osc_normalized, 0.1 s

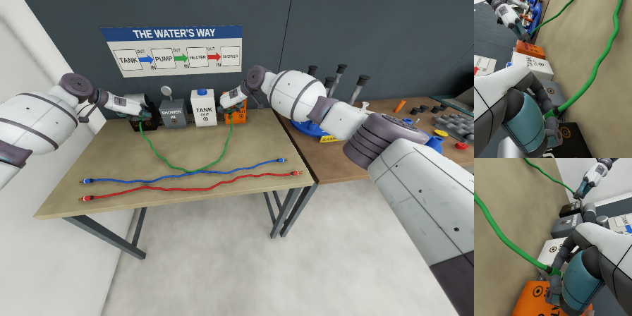R 974 97 112, 56 12 -82, -21 98 1, 1, tips 23 43 132, 27 73 135, 9 56 79. L 881 521 108, 55 12 -83, -21 98 0, 1, tips 25 -43 132, 27 -73 135, 9 -56 78. Base. Camera 233 6 534, 69 5 -72, 7 -100 0

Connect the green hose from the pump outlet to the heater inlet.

[0.002, 0.007, 0.000, 0.000, 0.000, 0.000, 1.00, 0.001, -0.021, 0.018, -0.005, 0.018, 0.017, 0.000, 0.003, -0.013, 0.008, -0.005, 0.000, 0.000, 0.000, 0.000, 1.00, -0.003, 0.025, 0.019, -0.003, -0.019, 0.019, 0.000, -0.003, -0.009, 0.000, 0.000, 0.000]
